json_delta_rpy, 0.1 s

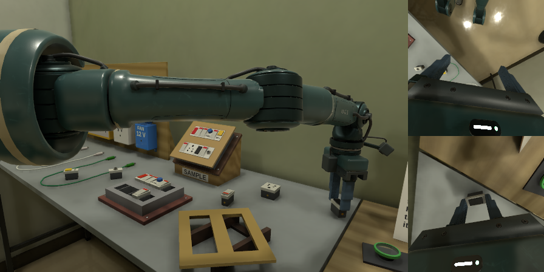R 271 -766 820, 0 0 -100, -100 -3 0, 41. L 296 148 1028, 0 0 -100, 0 100 0, 110. Base. Camera -327 -431 1116, 97 -1 -22, -1 -100 0

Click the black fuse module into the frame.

{"right": {"position": {"x": 1.3, "y": 7.8, "z": 11.5}, "rotation": {"roll": 0.0, "pitch": 0.0, "yaw": -0.7}, "grip": 0.29}}
